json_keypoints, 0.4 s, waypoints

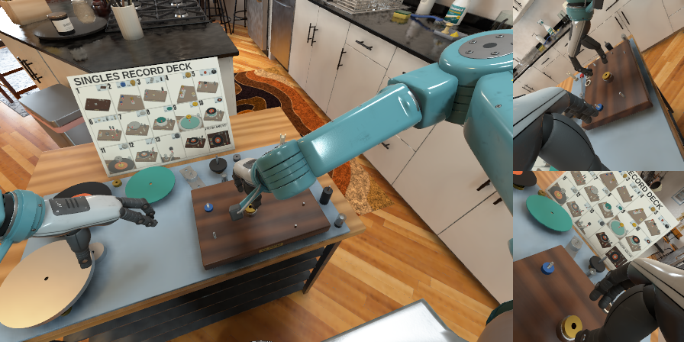R 441 -102 125, 3 -3 -100, 98 18 2, 42, tips 15 19 125, 24 75 126, 6 75 125. L 386 156 172, 1 0 -100, -42 91 0, 96, tips 15 12 123, 21 -106 124, 4 -106 125. Base. Head -18 49. Camera 143 -24 559, 63 -20 -75, -30 -95 0
{"right": {"points": [437.8, -98.3, 245.4, 410.7, -107.1, 124.8, 471.6, -96.0, 126.2], "thumb": [15.3, 18.5, 124.8], "index": [24.3, 75.4, 125.7], "middle": [6.0, 75.4, 125.4]}, "left": {"points": [385.1, 155.6, 292.1, 361.7, 208.6, 172.1, 411.0, 103.6, 172.2], "thumb": [15.2, 12.0, 123.1], "index": [21.2, -105.7, 124.2], "middle": [4.1, -106.2, 125.3]}, "base": [0.0, 0.0, 0.000], "head": [-0.310, 0.848]}

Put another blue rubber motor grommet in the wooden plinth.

{"right": {"points": [437.9, -98.0, 270.8, 410.2, -107.0, 150.2, 471.5, -95.9, 151.5], "thumb": [15.5, 18.2, 124.8], "index": [24.3, 75.1, 125.9], "middle": [6.0, 75.5, 125.3]}, "left": {"points": [385.0, 155.6, 291.8, 361.6, 208.6, 171.8, 410.9, 103.6, 171.8]}, "base": [-0.1, -0.1, 0.000]}
